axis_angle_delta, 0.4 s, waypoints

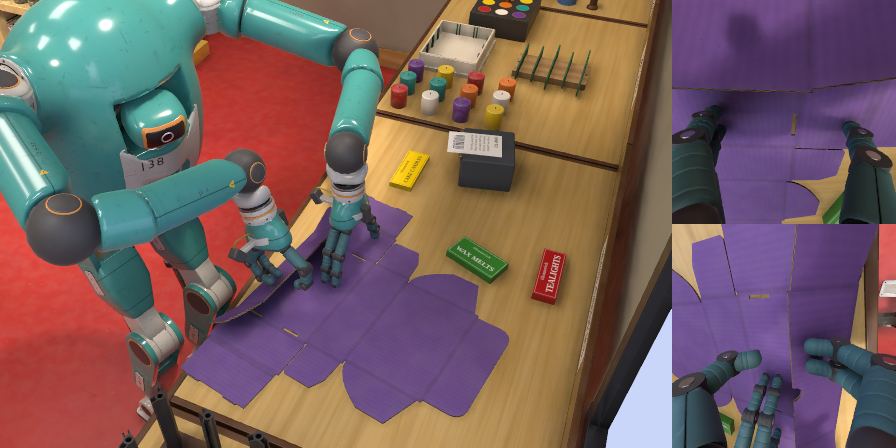R 477 -63 44, 33 -1 -94, -95 0 -33, 42, tips 0 -31 129, 12 27 128, -12 29 128. L 516 89 17, 8 0 -100, 1 100 0, 126, tips 0 75 145, 12 -75 146, -12 -74 147. Base. Camera 1012 -659 933, -43 59 -68, 82 58 -1

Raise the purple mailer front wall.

right position: 0.5 -0.1 -0.7; rotation: -0.25 -0.77 -0.59 0.7; gripper: 4.6; thumb: 0.0 0.0 0.0; index: 0.0 0.7 0.5; middle: 0.0 0.0 0.5
left position: -0.2 0.1 -0.9; rotation: 0.89 0.21 -0.41 1.9; gripper: 11.7; thumb: 0.0 -0.1 0.1; index: 0.0 0.9 0.3; middle: 0.0 0.0 0.0
base: 0.0 0.0 0.0
